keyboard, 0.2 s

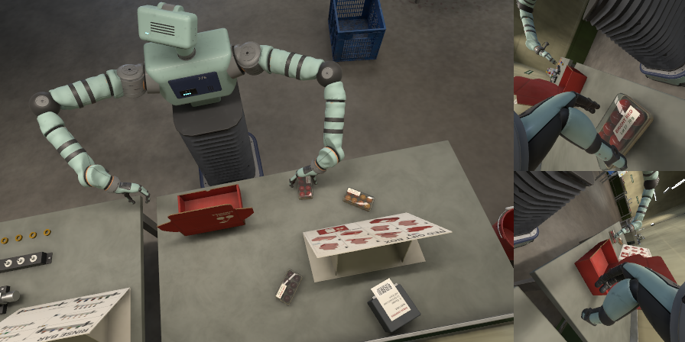R -563 1153 450, 6 94 -34, 99 0 16, 40, tips 12 13 104, 18 66 105, 3 66 105. L 81 1252 541, 0 97 -25, 100 0 2, 81, tips 13 9 104, 17 -87 105, 3 -89 105. Base. Camera 2096, -8 90 43, 100 9 0

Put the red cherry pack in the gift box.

R> x1 L> d1 f12 s3
